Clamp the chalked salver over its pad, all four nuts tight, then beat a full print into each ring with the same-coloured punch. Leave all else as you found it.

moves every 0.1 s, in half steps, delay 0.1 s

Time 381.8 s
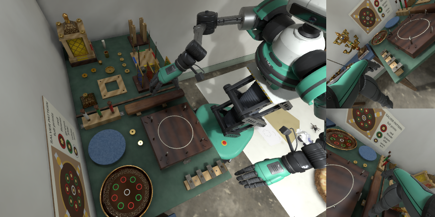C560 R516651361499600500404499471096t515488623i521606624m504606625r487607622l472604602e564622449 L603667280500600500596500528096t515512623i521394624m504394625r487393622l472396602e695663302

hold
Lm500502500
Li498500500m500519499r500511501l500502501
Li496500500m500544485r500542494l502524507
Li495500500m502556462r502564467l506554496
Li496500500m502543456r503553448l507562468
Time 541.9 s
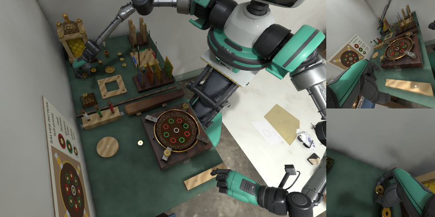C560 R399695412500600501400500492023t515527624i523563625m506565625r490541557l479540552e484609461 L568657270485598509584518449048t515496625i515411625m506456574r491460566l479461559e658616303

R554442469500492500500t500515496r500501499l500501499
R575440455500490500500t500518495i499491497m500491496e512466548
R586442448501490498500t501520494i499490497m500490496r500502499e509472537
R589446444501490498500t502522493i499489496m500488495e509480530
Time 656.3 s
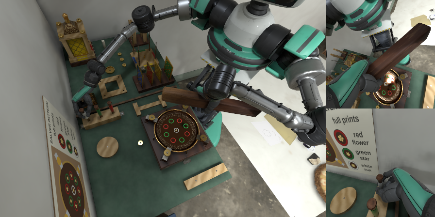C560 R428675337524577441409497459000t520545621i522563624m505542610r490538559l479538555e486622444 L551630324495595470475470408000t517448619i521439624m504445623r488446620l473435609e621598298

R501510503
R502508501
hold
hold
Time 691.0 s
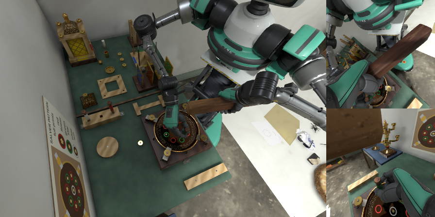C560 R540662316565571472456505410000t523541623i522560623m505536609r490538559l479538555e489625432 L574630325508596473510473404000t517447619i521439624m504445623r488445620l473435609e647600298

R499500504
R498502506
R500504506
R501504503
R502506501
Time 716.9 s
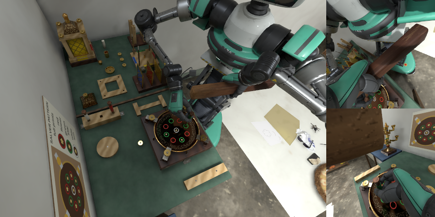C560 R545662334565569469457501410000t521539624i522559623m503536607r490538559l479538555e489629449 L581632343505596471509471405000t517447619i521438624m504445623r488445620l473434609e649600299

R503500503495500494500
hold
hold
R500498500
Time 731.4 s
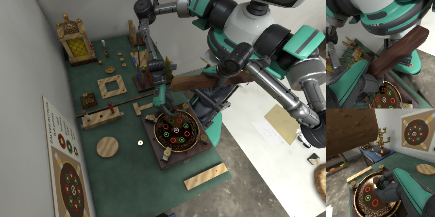C560 R528662340567566467456500410000t521539624i522559623m503535607r490538559l479538555e487622460 L564631350506596472511472405000t517447619i521438624m504445623r488445620l472434609e628600297

hold
R498496499501500498500e497490497
hold
hold
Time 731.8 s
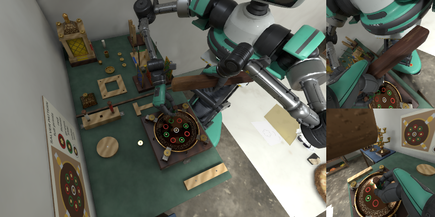C560 R527661340568566467456501410000t521539624i522559623m503535607r490538559l479538555e487621460 L564631350506596472511472405000t517447619i521438624m504445623r488445620l472434609e628600297

hold
L501496503500498500500
hold
L499496502500500500500
hold
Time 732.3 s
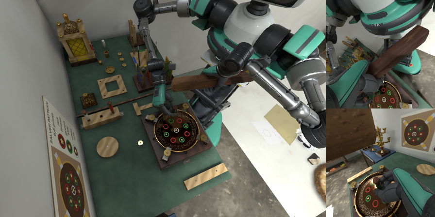C560 R527661339568566467456501410000t521539624i522559623m503535607r490538559l479538555e487620460 L564631350506596472512471405000t517447619i521438624m504445623r488445620l472434609e628600297

R499500502
R499502502
R500504500
R502506501
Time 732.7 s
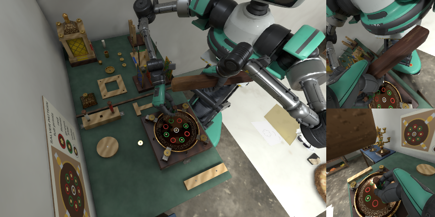C560 R527662340568566467456501410000t521539624i522559623m503535607r490538559l479538555e487620460 L564631350506596472511471405000t517447619i521438624m504445623r488445620l472434609e628600297

R502508501
R500508500
R500506500
R499506502
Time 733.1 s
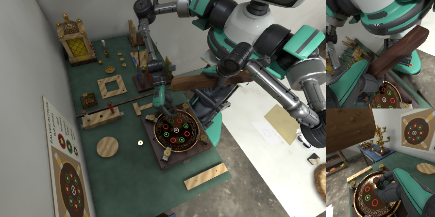C560 R527663340568566467456501410000t521539624i522559623m503535607r490538559l479538555e487621460 L564631350506596472511471405000t517447619i521438624m504445623r488445620l472434609e628600297

hold
hold
hold
hold
R502506501 L501496484
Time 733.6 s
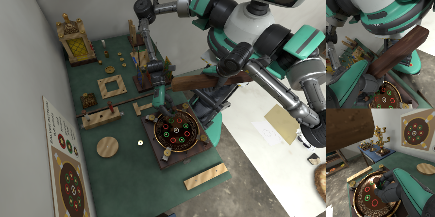C560 R527663339568566467456500410000t521539624i522559623m503535607r490538559l479538555e487621460 L564631350506596472511471405000t517447619i521438624m504445623r488445620l472434609e628600297

L501496469
L503496459
L501496463
L502496475e513494500
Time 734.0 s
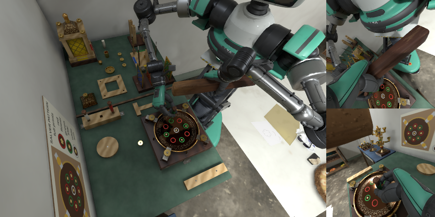C560 R527663339568566467456500410000t521539624i522559623m503535607r490538559l479538555e487621460 L564631343506596472511471405000t517447619i521438624m504445623r488445620l472434609e631600297

L500520494e508502501
L500642513498498499500e518552502
L505730523e523588507
L506566508e510526501
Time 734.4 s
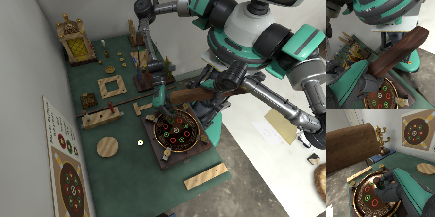C560 R527663340568566467456500410000t521539624i522559623m503535607r490538559l479538555e487621460 L564649343507596471512471405000t517447619i521438624m504445623r488445620l472434609e633603297

L497328484501502503500e485434495
L495292484e478420495
L500406500502502501500e490464499
hold
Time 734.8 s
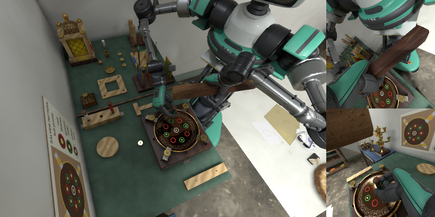C560 R527663340568566467456500410000t521539624i522559623m503535607r490538559l479538555e487621460 L564631342506596472511471405000t517447619i521438624m504445623r488445620l472434609e633600297

hold
R500506500 L501496498
hold
L499574508
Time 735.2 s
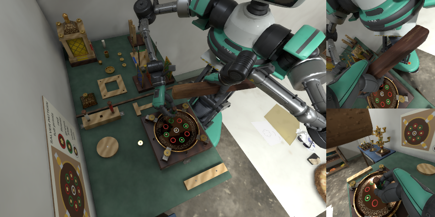C560 R527663339568566467456500410000t521539624i522559623m503535607r490538559l479538555e487621460 L564631341507596472511471405000t517447619i521438624m504445623r488445620l472434609e632599297

L502714520500498500500e523584505
R500504500 L507670517
L502430494
R501506503 L493286481501502504500e478418495
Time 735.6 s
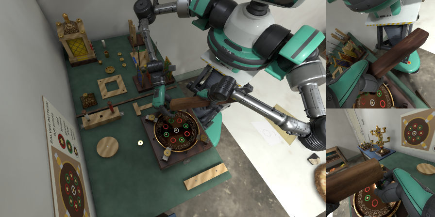C560 R527663339568566467456500410000t521539624i522559623m503535607r490538559l479538555e487622460 L565656344508596472512471405000t517447619i521438624m504445623r488445620l472434609e635610298

L498348493e486438498
R501504503 L502456501
R500506500
hold
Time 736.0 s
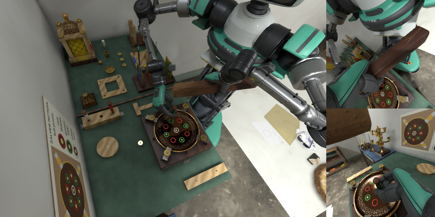C560 R527663340568566467456500410000t521539624i522559623m503535607r490538559l479538555e487621460 L564630342506596472511471405000t517447619i521438624m504445623r488445620l472434609e632599297

hold
L501642515
L505740525498498499500e525594506
L508580509501500498500e512532502
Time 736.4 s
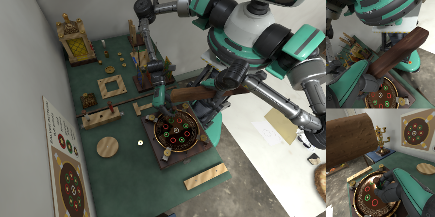C560 R527663340568566467456500410000t521539624i522559623m503535607r490538559l479538555e487621460 L564648343507596472511471405000t516447619i521438624m504445623r488445620l472434609e633603297

L495330484e487432494
L493294483
L501406498502502501500
hold
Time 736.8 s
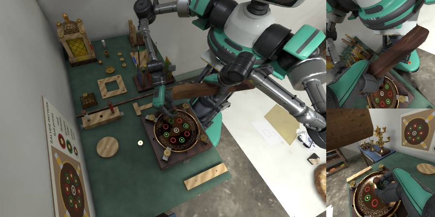C560 R527663340568566467456500410000t521539624i522559623m503535607r490538559l479538555e487621460 L564631342506596472512471405000t517447619i521438624m504445623r488445620l472434609e633600297

R501506498
hold
L499496502
L501574509
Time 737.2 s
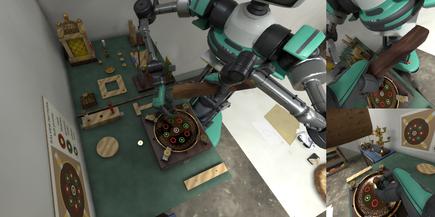C560 R527663339568566467456500410000t521539624i522559623m503535607r490538559l479538555e487621460 L564631341507596472511471405000t517447619i521438624m504445623r488445620l472434609e632600297

L504714520498498499500e523582505
L507670517e520564504
L502430494e494472498
L491286481501502504500e481418494
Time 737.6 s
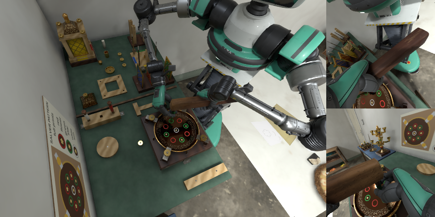C560 R527663339568566467456500410000t521539624i522559623m503535607r490538559l479538555e487622460 L565656344508595471512471405000t517447619i521438624m504445623r488445620l472434609e635610298

L496348492e482440498
L502458501
L501496498
hold
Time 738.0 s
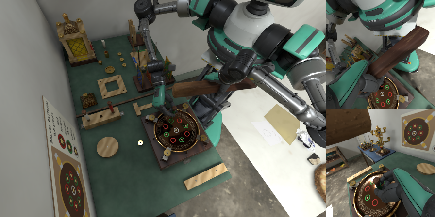C560 R527663340568566467456500410000t521539624i522559623m503535607r490538559l479538555e487621460 L564631342506596471511471405000t517447619i521438624m504445623r488445620l472434609e632599297

hold
L502642513
L505740525e527594507
L507580511e512530502
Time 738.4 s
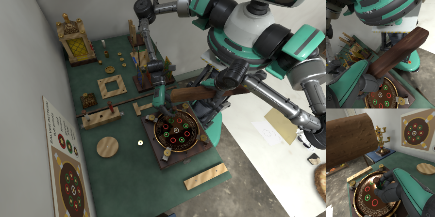C560 R527663340568566467456500410000t521539624i522559623m503535607r490538559l479538555e487621460 L564648343507596471511471405000t516447619i521438624m504445623r488445620l472434609e633603297

L495330484501500503500e485432495
L493294483e483420495
R501504504 L501406498
hold
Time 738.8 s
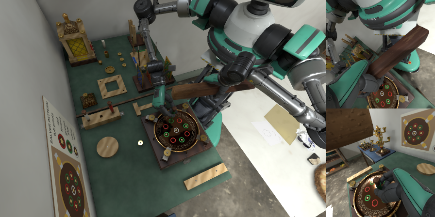C560 R527663339568566467456500410000t521539624i522559623m503535607r490538559l479538555e487621460 L564632341506596471512471405000t517447619i521438624m504445623r488445620l472434609e633600297

R501506498
hold
hold
L501640515
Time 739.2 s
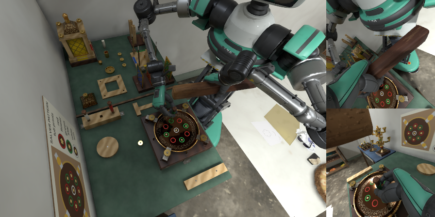C560 R527663339568566467456500410000t521539624i522559623m503535607r490538559l479538555e487621460 L564631341507596472512471405000t517447619i521438624m504445623r488445620l472434609e632600297

L505740523e527592507
L508580509e512530502
L497330484e485432495
L494294486e480420496
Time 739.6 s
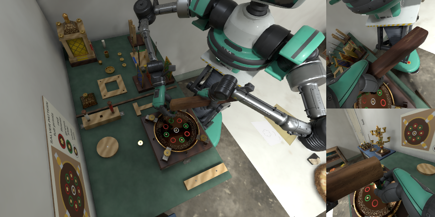C560 R527663339568566467456500410000t521539624i522559623m503535607r490538559l479538555e487622460 L564649343507596472512471405000t517447619i521438624m504445623r488445620l472434609e635610298

L501406498
hold
hold
hold
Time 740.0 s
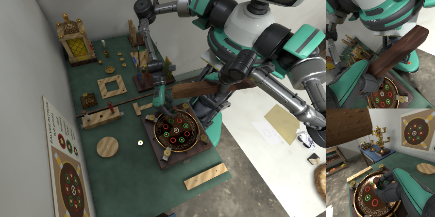C560 R527663340568566467456500410000t521539624i522559623m503535607r490538559l479538555e487621460 L564630342507596472511471405000t517447619i521438624m504445623r488445620l472434609e632600297

R499506502
L501574509
L504714520e525582506
L507670517
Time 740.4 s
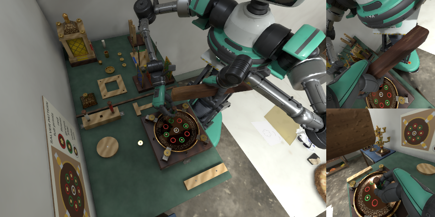C560 R527663340568566467456500410000t521539624i522559623m503535607r490538559l479538555e487621460 L564635342507596471512471405000t516447619i521438624m504445623r488445620l472434609e633601297

L502432494
L491288481e477418495
L496348492
L502454501
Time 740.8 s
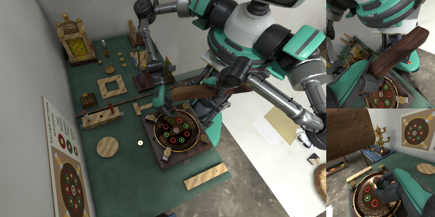C560 R527663339568566467456500410000t521539624i522559623m503535607r490538559l479538555e487621460 L564632341506596471512471405000t517447619i521438624m504445623r488445620l472434609e633602297

hold
hold
hold
L500642515
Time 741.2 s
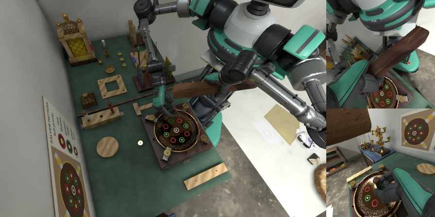C560 R527663339568566467456500410000t521539624i522559623m503535607r490538559l479538555e487621460 L564630341507596472512471405000t517447619i521438624m504445623r488445620l472434609e632600297

L505740525e529596507
L507582511e512530502
L497330484e487430494
L495294484
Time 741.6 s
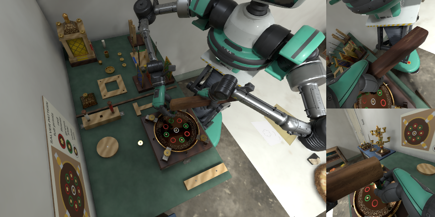C560 R527663339568566467456500410000t521539624i522559623m503535607r490538559l479538555e487622460 L564649343507596472512471405000t517447619i521438624m504445623r488445620l472434609e635610298

L501406498
hold
hold
hold
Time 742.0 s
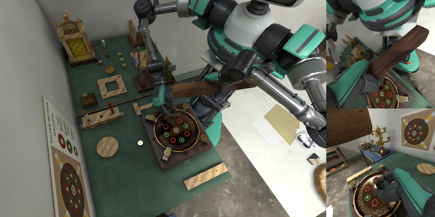C560 R527663339568566467456500410000t521539624i522559623m503535607r490538559l479538555e487621460 L564631342507596472511471405000t517447619i521438624m504445623r488445620l472434609e632600297

hold
L501640515e516554503
L505740523e529592507
L508580509e512532502
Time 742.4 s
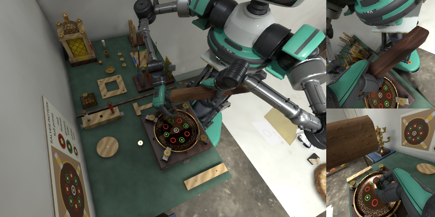C560 R527663340568566467456500410000t521539624i522559623m503535607r490538559l479538555e487621460 L564648343507596472512471405000t516447619i521438624m504445623r488445620l472434609e633603297

L497330484e485434495
R501504504 L494294486
L501406498
hold
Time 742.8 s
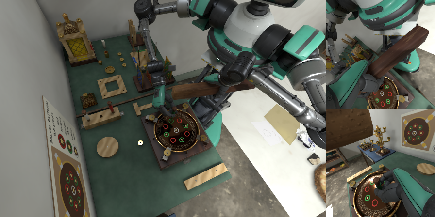C560 R527663340568566467456500410000t521539624i522559623m503535607r490538559l479538555e487621460 L564631342506596472512471405000t517447619i521439624m504445623r488445620l472434609e633600297

R501506498
hold
hold
L501642515e520556502
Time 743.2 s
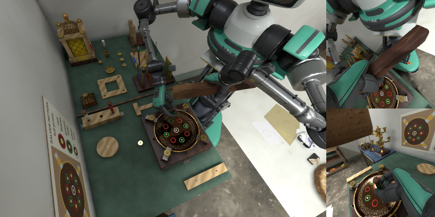C560 R527663339568566467456500410000t521539624i522559623m503535607r490538559l479538555e487621460 L564631341507596472512471405000t517447619i521438624m504445623r488445620l472434609e632600297

L505740525e529592507
L508580509e512532502
L495330488e480434496
L493294515e463420497
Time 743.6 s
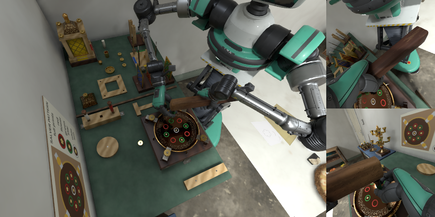C560 R527663339568566467456500410000t521539624i522559623m503535607r490538559l479538555e487622460 L565649343507596472512471405000t517447619i521439624m504445623r488445620l472434609e635610298

L500406552e461460502
L502488547
L499498516
hold
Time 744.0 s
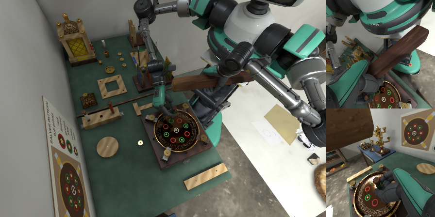C560 R527663340568566467456500410000t521539624i522559623m503535607r490538559l479538555e487621460 L564631350507596471511471405000t516447619i521439624m504445623r488445620l472434609e628599297

hold
R491498503503502499500 L499496497502502501500
R480484504503504499500 L497496495502504501500
R460460502500510500500 L495496490500506500500
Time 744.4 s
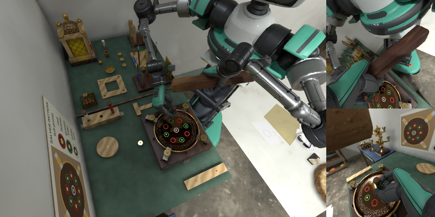C560 R526663340568566467455501411000t521539624i522559623m503535607r490538559l479538555e487621460 L564630349507596472511471405000t516447619i521439624m504445623r488445620l472434609e628599297

R442442503500514500500 L494496486500506500500
R424442507500518500500 L491496481499508502500
R412452508500522500500 L489496474499510502500
R403472507502524501500 L487494469500514500500
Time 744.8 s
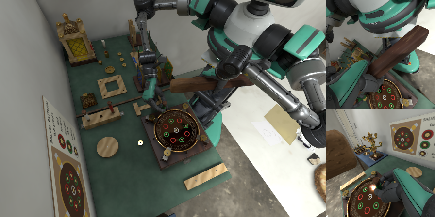C560 R513653340564566460446501416000t521539624i522559623m503535607r490538559l479538555e487617464 L562630345505596471506471404000t516447619i521439624m504445623r488445620l472434609e628600297

R397488507502526501500 L484494464500516500500
R394498508502526501500 L483494461500518500500
R394500508500526500500 L483494461500516500500
R396500509500526500500 L486494466500516500500
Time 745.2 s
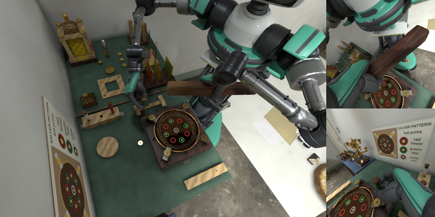C560 R492651341556566450432502427000t521539624i522559623m503535607r490538559l479538555e487614468 L559630337502596471495471404000t516447619i521439624m504445623r488445620l472434609e626600298

R396500509502526501500e498492499 L488494471499514502500
R396498509502526501500e495488494 L491496476499510502500
R397498507500526500500 L493496483500506500500
R397502507500528500500 L495496488500506500500
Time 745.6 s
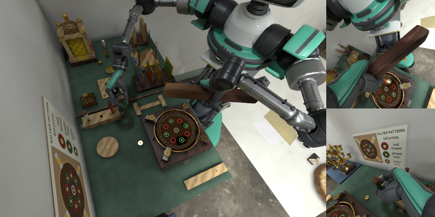C560 R473651342547566442421503439000t521539624i522559623m503535607r490538559l479538555e487613468 L556629332499596471487471405000t516447619i521439624m504445623r488445620l472434609e625600298

R397506507502528501500 L498496493
R403524507501524503500 L499496497
R413542508501522503500
R433562506500518500500
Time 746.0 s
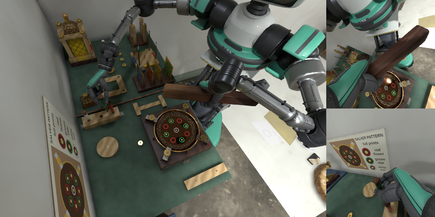C560 R449654342535567434410503456000t521539624i522559623m503535607r490538559l479538555e486613465 L555629330498596471485471406000t516447619i521439624m504445623r488445620l472434609e624600298

R450568505500514500500
R472556502500508500500
R489536503
R497516501
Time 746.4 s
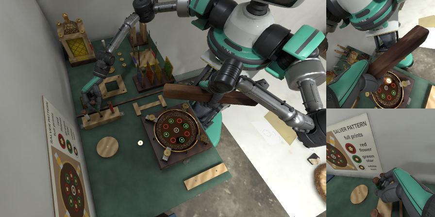C560 R440665343530567432407504463000t521539624i522559623m503535607r490538559l479538555e486618460 L555629330498596471485471406000t516447619i521439624m504445623r488445620l472434609e624600298

hold
R502498501499502502500
hold
hold
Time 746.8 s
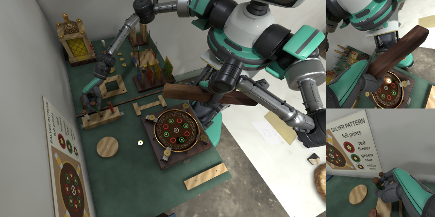C560 R439667343529567431407503464000t521539624i522559623m503535607r490538559l479538555e486619459 L555629330498596471485471406000t516447619i521439624m504445623r488445620l472434609e624600298

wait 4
L503498503
hold
hold
hold
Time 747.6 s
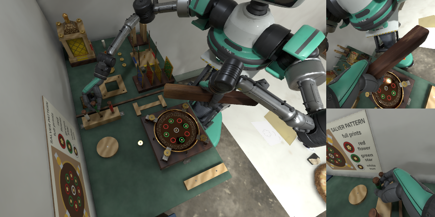C560 R439667343529567431407503464000t521539624i522559623m503535607r490538559l479538555e486619460 L556630330498596471485471406000t516447619i521439624m504445623r488445620l472434609e624601298

R502498501 L500496500
R503496503496500501500 Le500492500
R505496504493500502500
R503500503
R501504503
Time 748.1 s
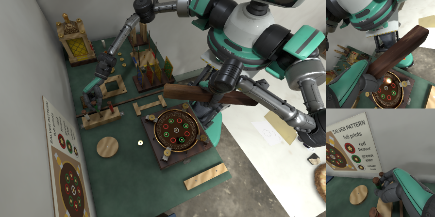C560 R440667343528565429407501464000t521539624i522559623m503535607r490538559l479538555e487619461 L555630330498596471485471406000t516447619i521439624m504445623r488445620l472434609e624600298

R500506500
R500506500
R500504500
R501504503
